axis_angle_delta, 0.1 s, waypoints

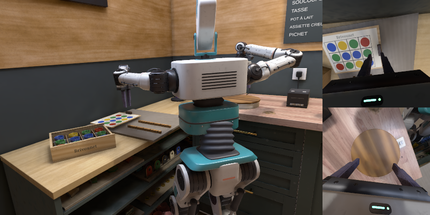R 338 -384 212, 0 0 -100, 0 100 0, 128. L 620 346 106, 0 0 -100, 66 -75 0, 33. Base. Camera -889 473 457, 94 -24 -25, -26 -97 -5

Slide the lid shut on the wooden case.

right position: 0.0 0.1 0.0
left position: 1.6 -0.8 -2.2; rotation: 0.49 -0.70 0.51 0.6; gripper: 3.2
base: 0.0 0.0 0.0
